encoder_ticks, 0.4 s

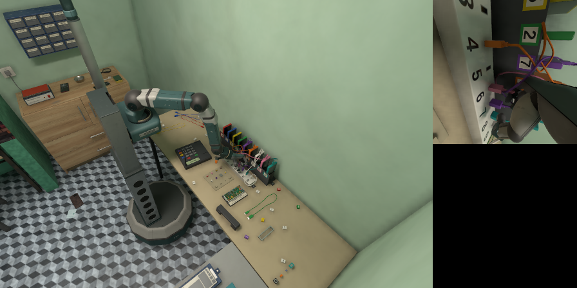R joints 42 80 90 -49 -64, 509 -432 60, 5 -77 -64, 100 7 -1, 16, tips 18 26 107, 17 70 107, 6 43 74. Torso joints 806. Base. Camera -174 -1052 1249, 41 55 -73, 82 -58 1
2522,2960,3072,1492,1318,16,18,26,107,17,70,107,6,43,74,806,0,0,2048

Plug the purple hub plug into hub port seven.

2518,2946,3095,1481,1317,12,18,28,106,17,65,107,6,44,74,806,0,0,2048
